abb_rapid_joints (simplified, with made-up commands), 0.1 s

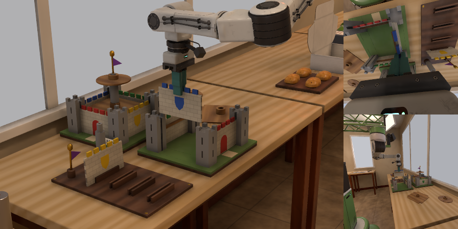R joints -108 81 97 114 -79 -87 -7, 575 293 233, 0 0 -100, 1 100 0, 5. Torso joints 560. Base. Camera -371 1609 771, 56 -75 -35, -81 -59 -2
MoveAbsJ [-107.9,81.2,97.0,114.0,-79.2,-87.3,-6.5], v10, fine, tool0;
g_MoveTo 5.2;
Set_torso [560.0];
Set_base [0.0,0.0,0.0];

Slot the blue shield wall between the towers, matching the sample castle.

MoveAbsJ [-107.7,81.0,97.2,113.9,-78.9,-87.2,-6.7], v10, fine, tool0;
g_MoveTo 0.2;
